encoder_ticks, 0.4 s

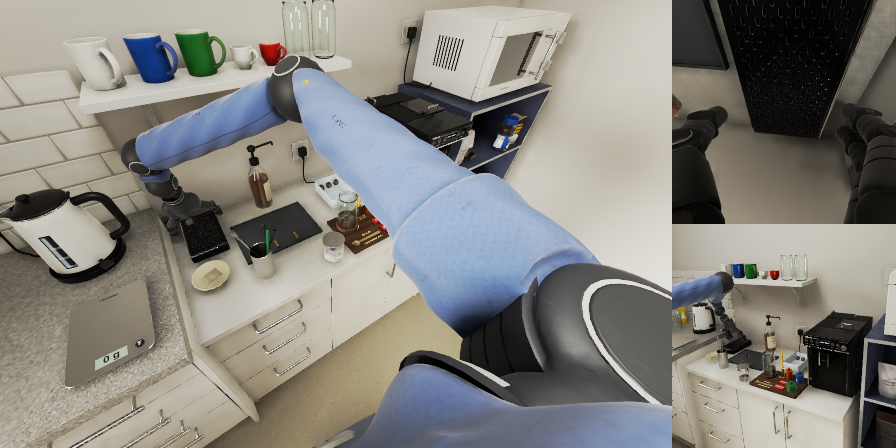R joints 96 11 -117 74 -64 -12 67, 994 -29 79, 40 -13 -91, 7 99 -11, 137, tips 0 -80 177, 15 78 179, -15 79 179. Torso joints 720. Base. Head -34 44. Camera 127 -50 740, 59 -41 -69, -57 -82 0
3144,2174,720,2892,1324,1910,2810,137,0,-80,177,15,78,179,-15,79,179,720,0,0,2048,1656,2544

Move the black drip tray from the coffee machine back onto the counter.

3175,2200,742,2970,1283,1902,2852,108,0,-68,177,15,60,178,-15,60,178,720,0,0,2048,1657,2543
